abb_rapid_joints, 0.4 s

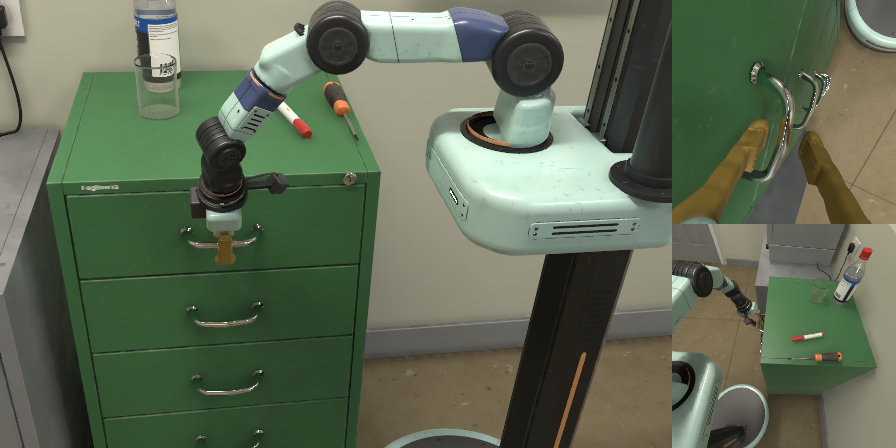R joints 9 80 64 -36 38 20, 417 -140 73, -1 -37 -93, 0 93 -37, 32. Torso joints 714. Camera 434 808 702, -16 -83 -53, -99 16 5
MoveAbsJ [9.2,79.9,64.0,-35.7,38.5,19.7], vmax, fine, tool0;
g_MoveTo 31.8;
Set_torso [713.7];

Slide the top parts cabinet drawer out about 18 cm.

MoveAbsJ [9.8,82.7,61.1,-36.3,37.9,19.6], vmax, fine, tool0;
